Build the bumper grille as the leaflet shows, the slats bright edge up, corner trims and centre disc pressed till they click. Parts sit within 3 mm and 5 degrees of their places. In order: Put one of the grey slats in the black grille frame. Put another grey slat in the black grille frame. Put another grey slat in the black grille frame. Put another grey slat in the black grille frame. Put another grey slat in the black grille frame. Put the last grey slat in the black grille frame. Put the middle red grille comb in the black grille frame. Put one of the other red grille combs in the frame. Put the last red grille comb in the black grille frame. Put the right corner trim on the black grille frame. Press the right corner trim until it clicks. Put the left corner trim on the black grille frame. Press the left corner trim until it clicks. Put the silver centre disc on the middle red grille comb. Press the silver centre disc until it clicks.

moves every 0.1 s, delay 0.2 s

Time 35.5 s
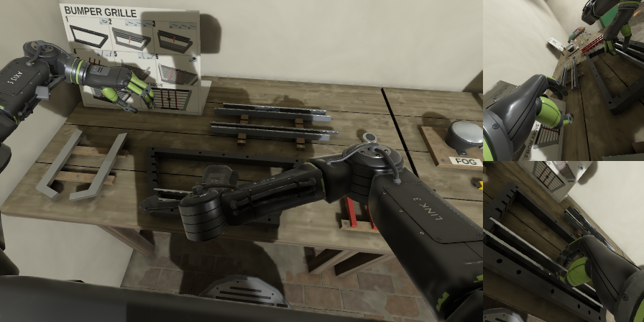C555 R483624313502599512505488599010t515533623i524558625m504557624r490543556l478542551e555582301 L428605371542591502409542493039t515480624i524426625m507426625r490460566l478461559e393566298 E506555

R501471501t500500501m501502501r500500504l501498505e497484507
R504471505t500501501m502502501r500497510l501498509e501482507
R511480519r500498508e513475508
R519491533501501500500r500498504e525478506
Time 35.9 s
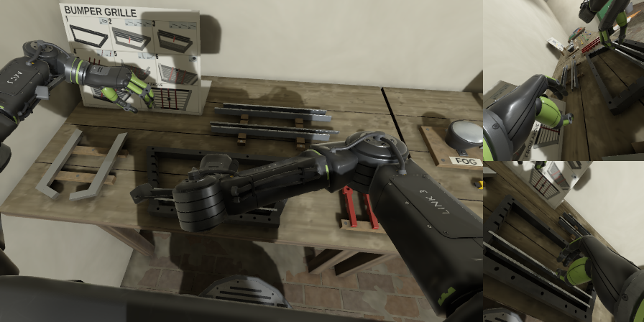C555 R483613313502599512504488599011t515533624i524560625m505559625r490542559l479540554e555577304 L428605371542591502409542493039t515480624i524426625m507426625r490460566l478461559e393566298 E506555

R524498541502501501500m500501500r500500501l500500501e530485502
R526500544e530490499
R527501546502501500500e528493497
R526501545503501500500
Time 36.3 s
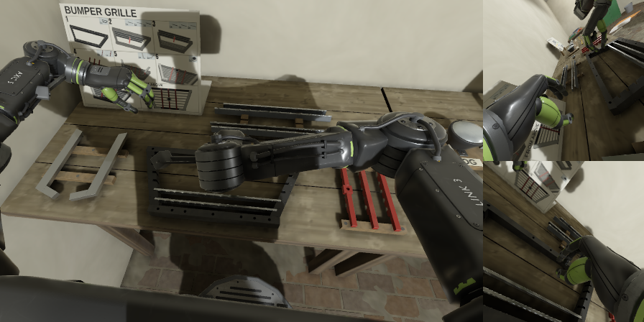C555 R491610329502599513505487599011t515534624i524560625m506560625r490540566l479539560e564568306 L428605371542591502409542493039t515480624i524426625m507426625r490460566l478461559e393565298 E506555

R525501545
R526501545502500501500
R527501545503501501500
R527501545503501500500
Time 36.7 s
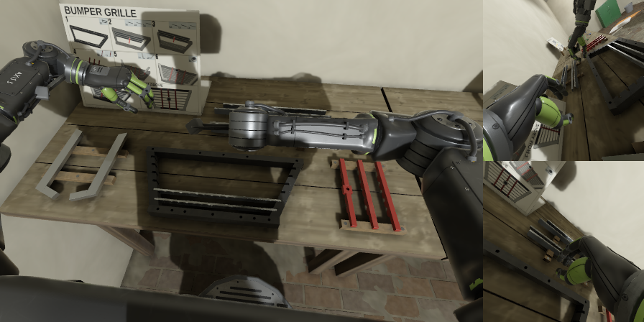C555 R501611349502599515506484599011t515534624i524560625m506560625r490540566l479539560e575566304 L428605370542591502409542493039t515480624i524426625m507426625r490460566l478461559e393566298 E506555

R526501545503500500500
R525501545503500500500
R526501545503501501500e499498501
R525502544e494498503
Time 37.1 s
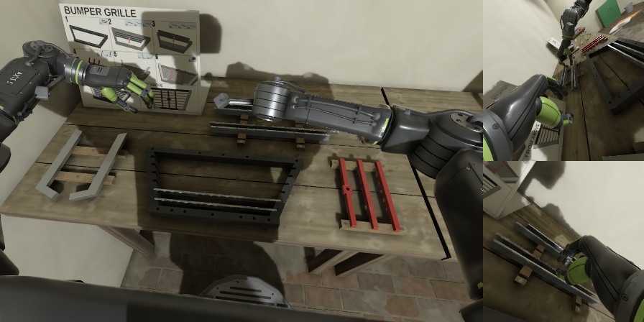C555 R512612370502598519507481598011t515534624i524560625m506560625r490540566l479539560e580565303 L428605370542591502409542493039t515480624i524426625m507426625r490460566l478461559e393566298 E506555

R523504540502501500500e491499503
R519508533503500500500e489502503
R512513520502500500500
R505516507
